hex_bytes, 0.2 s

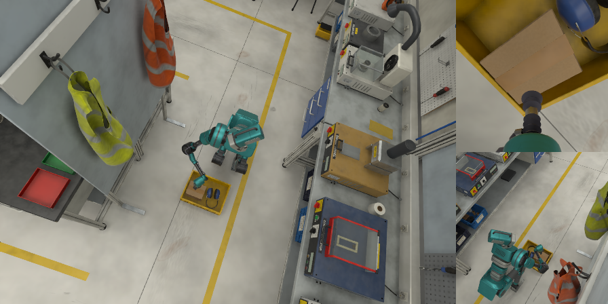R 115 2154 533, 0 100 1, 77 1 -64, 40. Camera 2356, 17 91 38, 98 -18 0

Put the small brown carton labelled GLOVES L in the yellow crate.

done
